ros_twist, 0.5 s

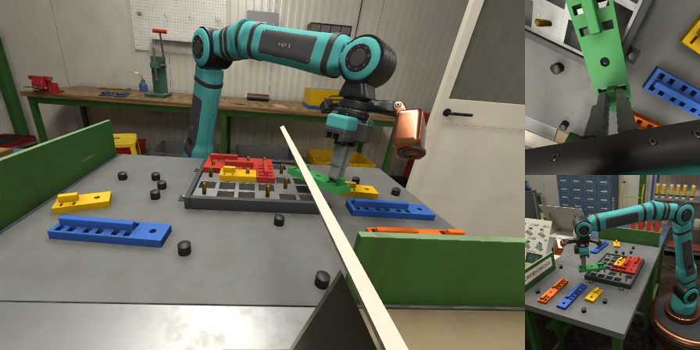R 747 197 107, 5 -13 -99, -27 95 -14, 11. Camera 1130 -166 303, -83 40 -39, 40 91 7

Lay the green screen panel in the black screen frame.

twist: {linear: {x: -0.212, y: -0.049, z: -0.005}, angular: {x: 0.21, y: -0.02, z: -0.94}}
gripper: {position: 0.000}
